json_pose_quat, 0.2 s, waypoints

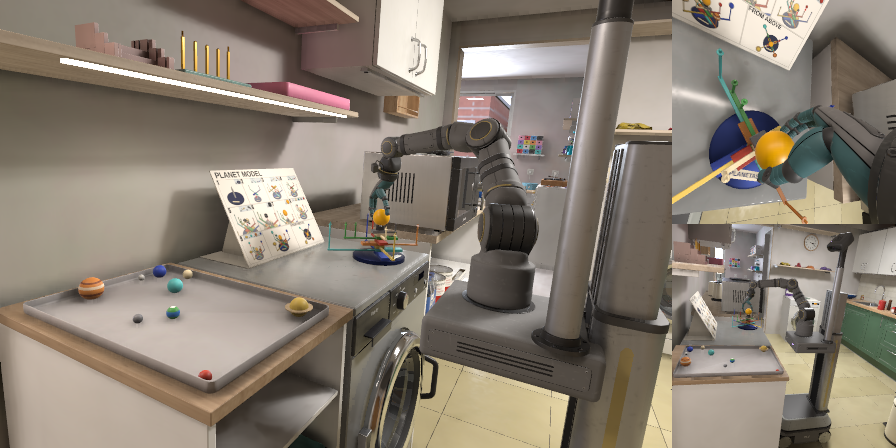R 460 -286 145, -32 21 -93, 77 -51 -38, 59, tips 13 4 105, 17 75 106, 3 75 106. Base. Camera -15 919 348, 46 -87 -18, -88 -47 5
{"arm": {"position": [0.460, -0.286, 0.145], "rotation": [0.170, -0.865, -0.463, 0.093], "gripper": 0.059, "thumb": [0.013, 0.004, 0.105], "index": [0.017, 0.075, 0.106], "middle": [0.003, 0.075, 0.106]}, "base": [0.000, 0.000, 0.000]}

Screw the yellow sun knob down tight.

{"arm": {"position": [0.460, -0.285, 0.145], "rotation": [0.128, -0.663, -0.725, 0.139], "thumb": [0.013, 0.003, 0.105], "middle": [0.003, 0.076, 0.106]}}
